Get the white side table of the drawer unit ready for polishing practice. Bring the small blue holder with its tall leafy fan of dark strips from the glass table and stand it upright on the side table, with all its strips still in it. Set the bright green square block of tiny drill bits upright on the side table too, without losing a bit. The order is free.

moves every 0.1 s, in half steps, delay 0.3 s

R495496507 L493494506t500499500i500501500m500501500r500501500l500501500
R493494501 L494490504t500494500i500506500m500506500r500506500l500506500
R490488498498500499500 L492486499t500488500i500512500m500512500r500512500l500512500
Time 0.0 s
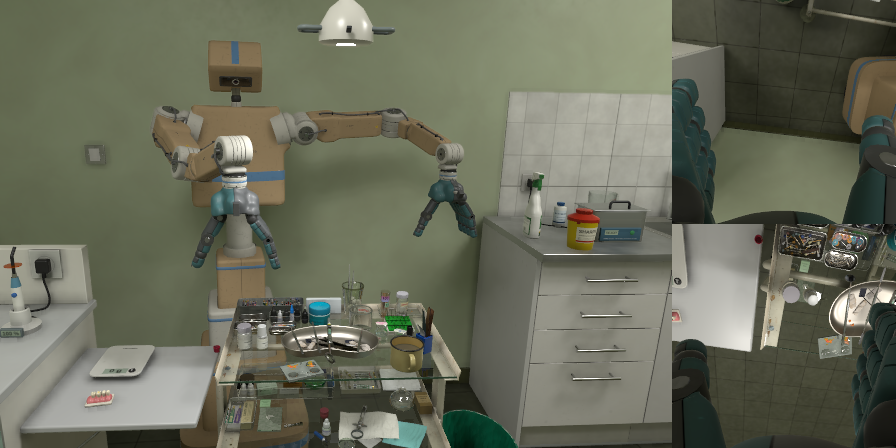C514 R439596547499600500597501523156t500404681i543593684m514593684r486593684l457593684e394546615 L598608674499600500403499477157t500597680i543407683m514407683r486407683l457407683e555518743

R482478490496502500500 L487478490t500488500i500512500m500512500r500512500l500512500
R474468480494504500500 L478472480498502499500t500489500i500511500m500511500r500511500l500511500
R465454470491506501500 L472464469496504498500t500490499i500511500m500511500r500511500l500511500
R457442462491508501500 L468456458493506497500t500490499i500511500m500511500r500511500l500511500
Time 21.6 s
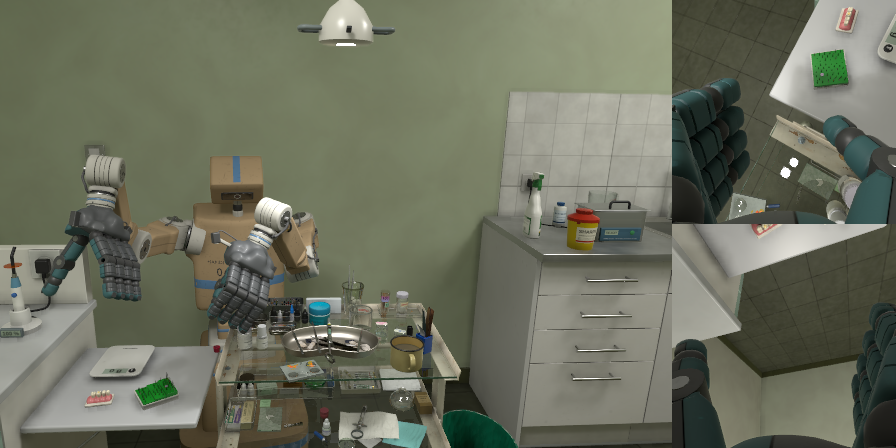C514 R366600504495590456597494476156t500404681i543593684m514593684r486593684l457593684e356599590 L441618524460580456444517581081t500555680i543448684m514448684r486448684l457448684e480618616

L602454515504478502500
L604458516504478502500
L604458516504478502500
L605460518501476503500
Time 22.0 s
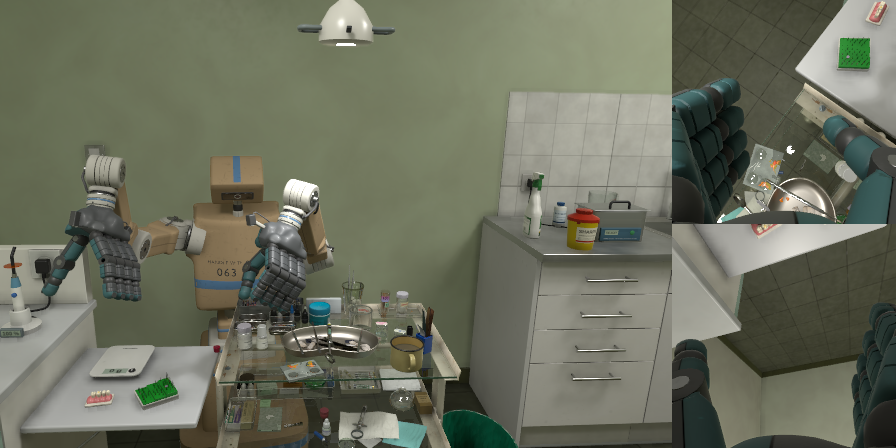C514 R366600504495590456597494476156t500404681i543593684m514593684r486593684l457593684e356599590 L462608526467581452431514571081t500555680i543448684m514448684r486448684l457448684e491611618

L606464521501476503500
L607468524501476503500
L604470527501478503500
L605476529501476503500
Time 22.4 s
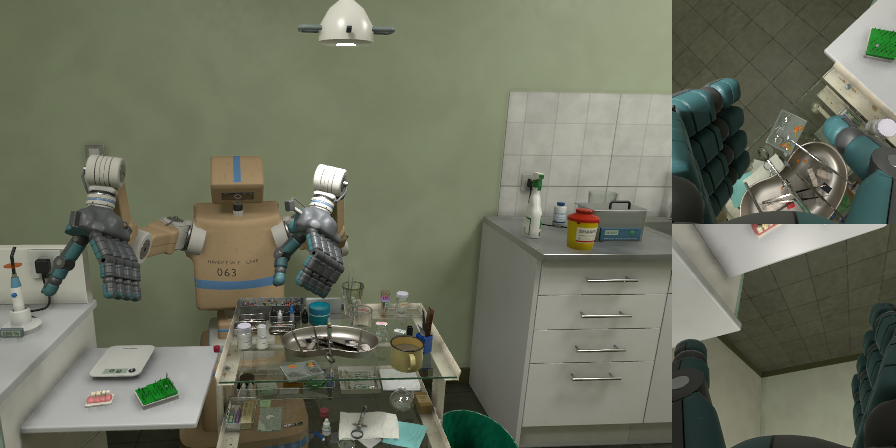C514 R366600504495590456597494476156t500404681i543593684m514593684r486593684l457593684e356599590 L485600529474581448419511558081t500555680i543448684m514448684r486448684l457448684e502605621

L607478530501474503500
L608484533500474504500
L606488536500474504500
L605494540500472504500
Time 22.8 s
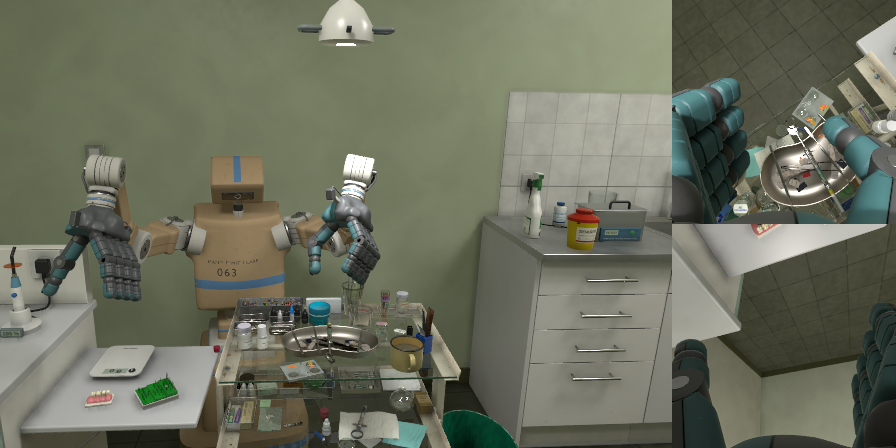C514 R366600504495590456597494476156t500404681i543593684m514593684r486593684l457593684e356599590 L508594534481582445410508543081t500555680i543448684m514448684r486448684l457448684e512600627

L601498543500470504500
L598508546500466504500
L595518549498462504500
L586528549498460506500
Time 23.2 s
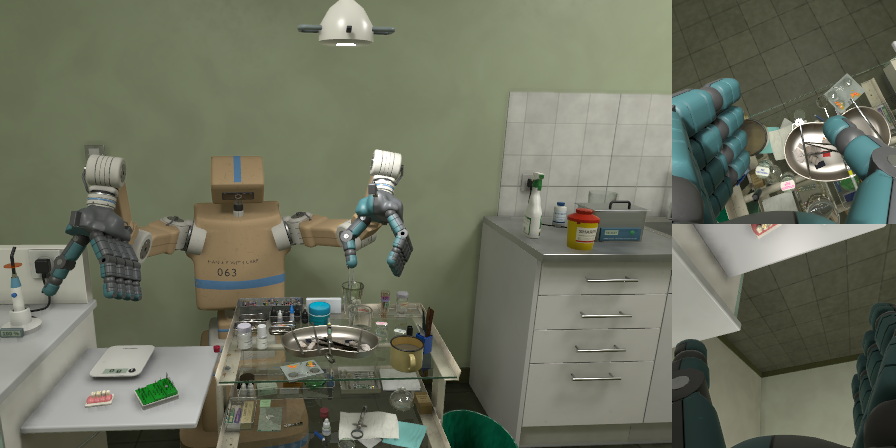C514 R366600504495590456597494476156t500404681i543593684m514593684r486593684l457593684e356599590 L531592541489581443403504524081t500555680i543448684m514448684r486448684l457448684e522600633

L574536546500458506500
L558542538500456506500
L540546528500456506500
L523548518500454504500
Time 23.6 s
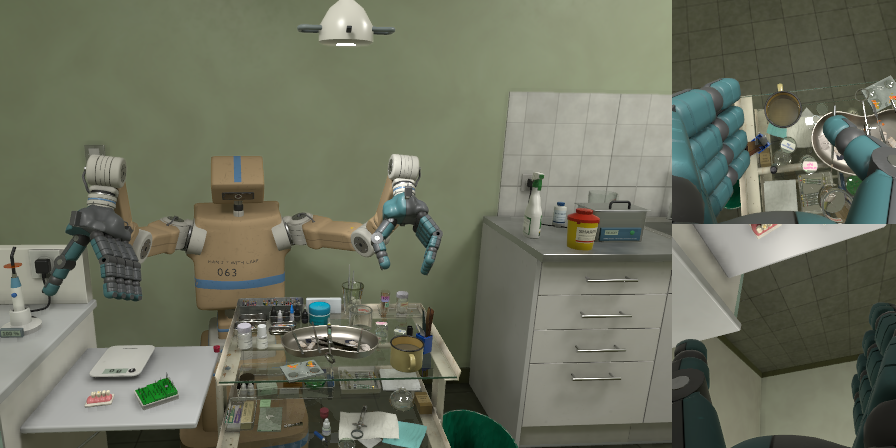C514 R366600504495590456597494476156t500404681i543593684m514593684r486593684l457593684e356599590 L551598551502580441400500496081t500555680i543448684m514448684r486448684l457448684e534609642

L511550509500454504500
L503550503500458504500
L501550503501464503500
L497538503499476502500
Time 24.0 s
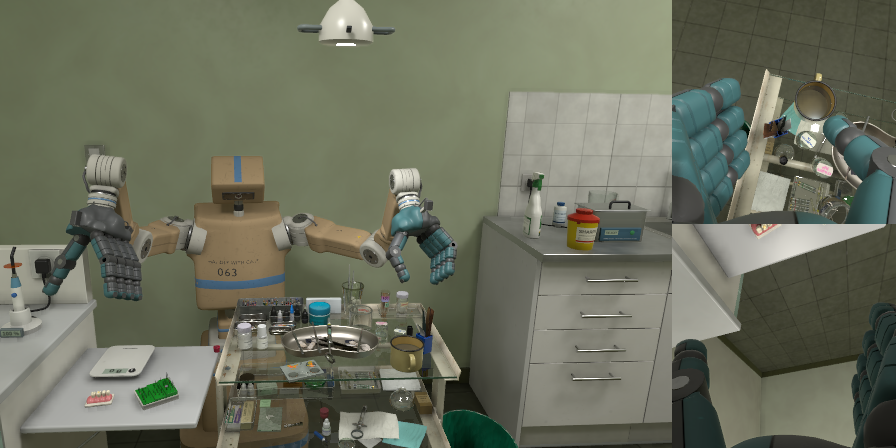C514 R366600504495590456597494476156t500404681i543593684m514593684r486593684l457593684e356599590 L560608556519580444407495462081t500555680i543448684m514448684r486448684l457448684e538620645

L496524505500488500500
L498508506500496500500
hold
hold
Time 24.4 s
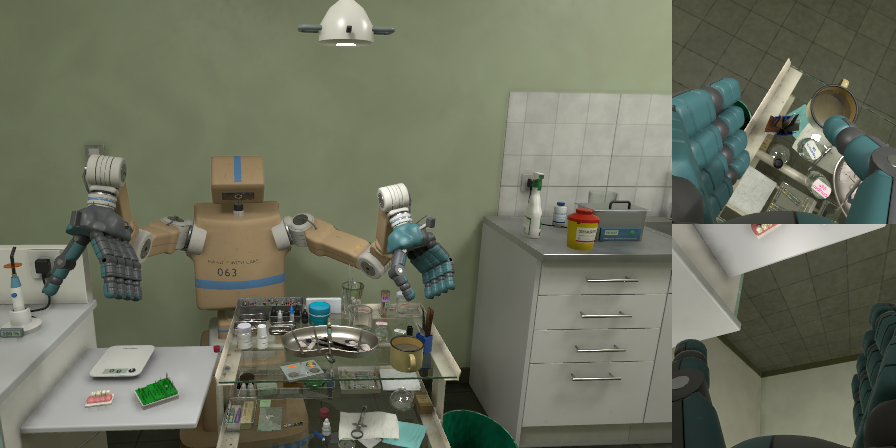C514 R366600504495590456597494476156t500404681i543593684m514593684r486593684l457593684e356599590 L561619556530581449419493442081t500555680i543448684m514448684r486448684l457448684e536628645

hold
hold
hold
L497496501
hold
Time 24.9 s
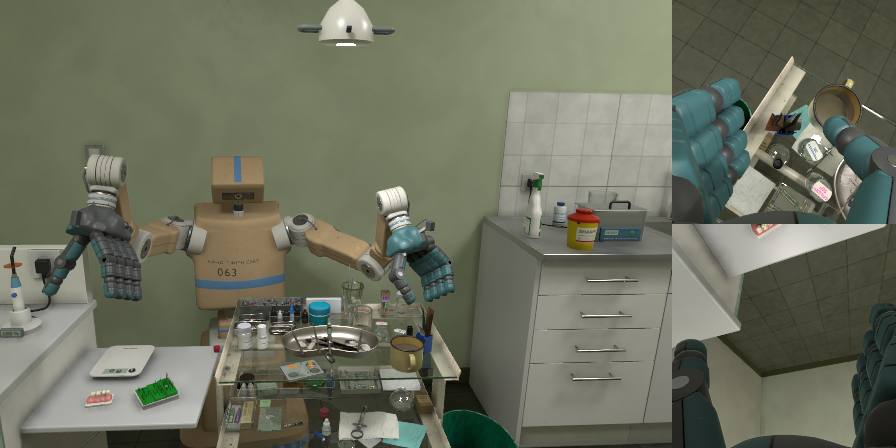C514 R366600504495590456597494476156t500404681i543593684m514593684r486593684l457593684e356599590 L561619556530581449419493441081t500555680i543448684m514448684r486448684l457448684e536628645

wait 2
L497504503504500502500t500495500i500505500m500505500r500505500l500505500
L497516503507498505500t500490500i500511500m500511500r500511500l500511500
L497534503508498506500t500497500i500501500m500501500r500501500l500501500
L497548503508500506500t500493500i500502500m500502500r500502500l500502500
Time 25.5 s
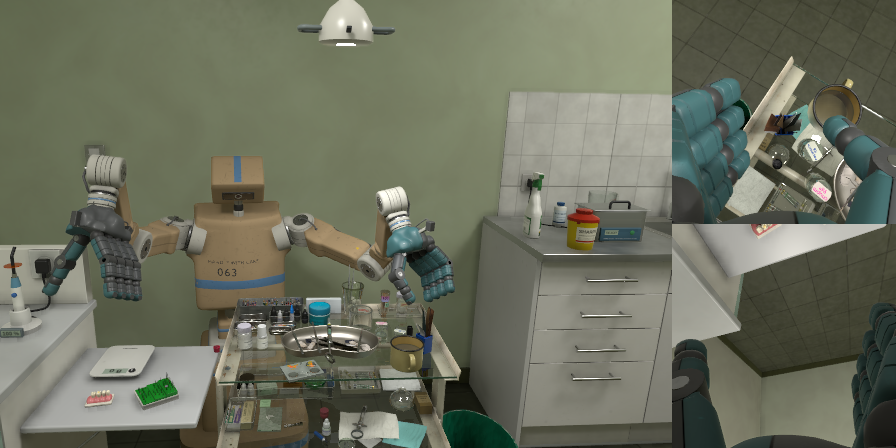C514 R366600504495590456597494476156t500404681i543593684m514593684r486593684l457593684e356599590 L561620556530582450419494441081t500555680i543448684m514448684r486448684l457448684e536628644

L497558501507500505500t500497500i500504500m500504500r500504500l500504500
L496560498507500505500t500495500i500505500m500505500r500505500l500505500
L494558498505500504500t500499500i500501500m500501500r500501500l500501500
L496550498505500504500t500494499i500501499m500501499r500501499l500501499
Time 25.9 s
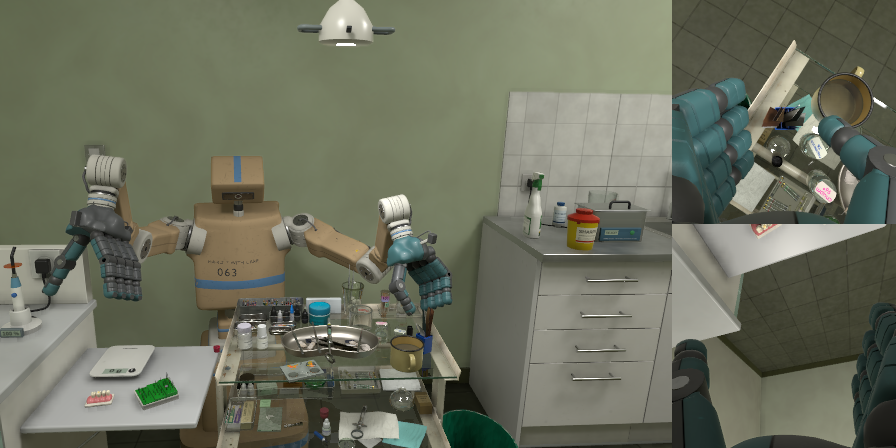C514 R366600504495590456597494476156t500404681i543593684m514593684r486593684l457593684e356599590 L560630556526586455420494440069t500548680i543454684m514454684r486454684l457454684e535632645

L505542498t500498500i500502500m500502500r500502500l500502500
L512534497502500501500t500497500
L512526497t500494500i500504500m500504500r500504500l500504500
L508518497t500500501i500501500m500501500r500501500l500501500
